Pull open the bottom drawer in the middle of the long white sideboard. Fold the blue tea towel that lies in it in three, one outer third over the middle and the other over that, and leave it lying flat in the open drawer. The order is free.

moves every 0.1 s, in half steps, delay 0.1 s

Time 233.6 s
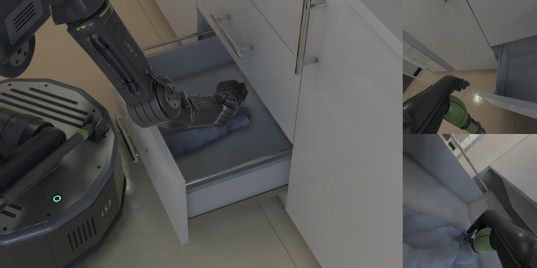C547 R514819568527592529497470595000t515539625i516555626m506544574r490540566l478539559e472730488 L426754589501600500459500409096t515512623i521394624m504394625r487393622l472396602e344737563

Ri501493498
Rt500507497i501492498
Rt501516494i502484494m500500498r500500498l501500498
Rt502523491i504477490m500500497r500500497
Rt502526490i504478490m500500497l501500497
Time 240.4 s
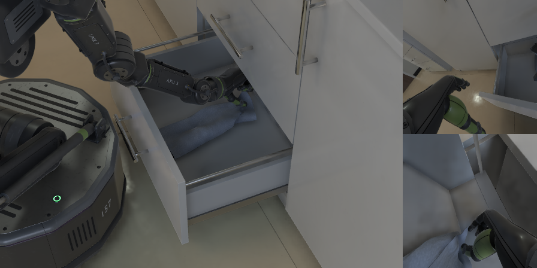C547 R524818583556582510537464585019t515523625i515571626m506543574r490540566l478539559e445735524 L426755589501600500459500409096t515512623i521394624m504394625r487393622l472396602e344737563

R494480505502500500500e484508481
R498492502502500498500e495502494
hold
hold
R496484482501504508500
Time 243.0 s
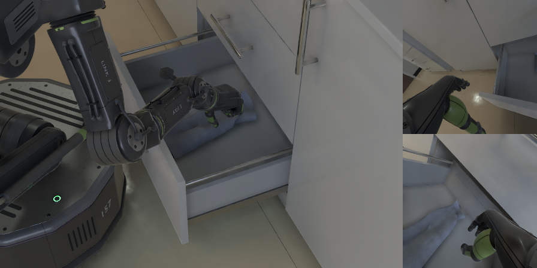C547 R506801544506600506570491571019t515523625i515571626m506543574r490540566l478539559e456728460 L426754589501600500459501409096t515512623i521394624m504394625r487393622l472396602e344737563

R476502541
R481500534
R490500519
R497500508
hold
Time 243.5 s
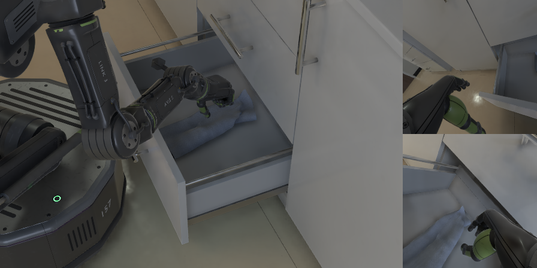C547 R502801551506600506570491571019t515523625i515571626m506543574r490540566l478539559e453731466 L426754589501600500460501409096t515512623i521394624m504394625r487393622l472396602e344737563

hold
R494502503500490500500
R490506505500476498500
R489510507498468498500
R487512507498464498500
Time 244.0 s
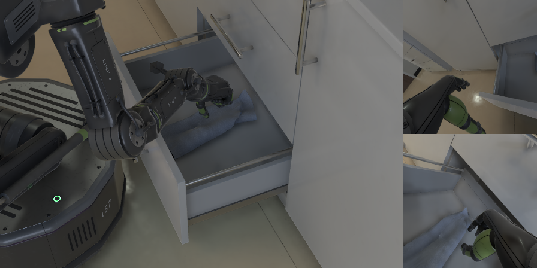C547 R500803553506600506556491582019t515523625i515571626m506543574r490540566l478539559e460728464 L426754589501600500459501409096t515512623i521394624m504394625r487393622l472396602e344737563

R487512507498462500500
R485512508498462500500
R487512507498464498500
R485512508500464498500
R485512508500462500500
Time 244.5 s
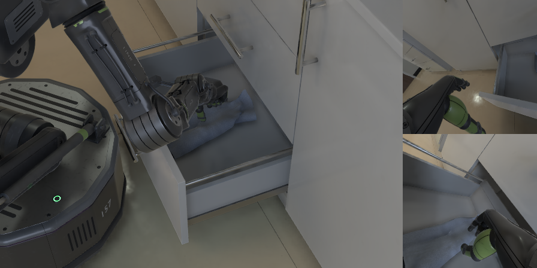C547 R497806554505600507528492596019t515523625i515571626m506543574r490540566l478539559e477720465 L426754589501600500459501409096t515512623i521394624m504394625r487393622l472396602e344737563

R487514507498462500500
R489516507500462498500
R487516507502462498500
R488518505502464498500
R490518505502464498500
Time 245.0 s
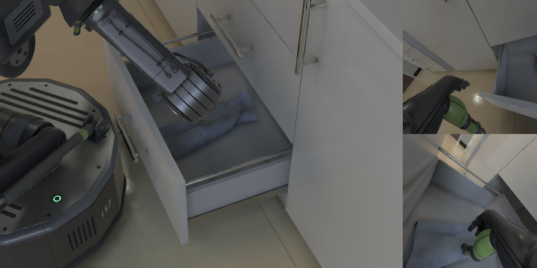C547 R494811556504599510490491599019t515523625i515571626m506543574r490540566l478539559e494710478 L426754589501600500460501409096t515512623i521394624m504394625r487393622l472396602e344737563

R488520505502464500500
R490520503502464500500
R490518503502466498500
R490514503502472498500
R492508501500484500500
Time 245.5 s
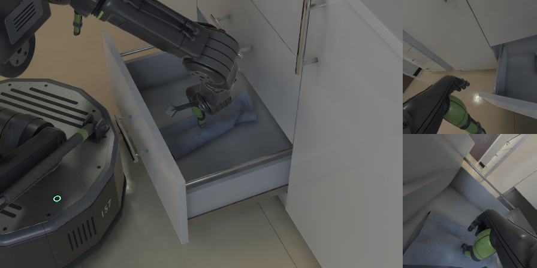C547 R492816558502599514462488592019t515523625i515571626m506543574r490540566l478539559e501705494 L426754589501600500459500409096t515512623i521394624m504394625r487393622l472396602e344737563

hold
R498500500
hold
R498500500
R498506502
R498512504500498500500
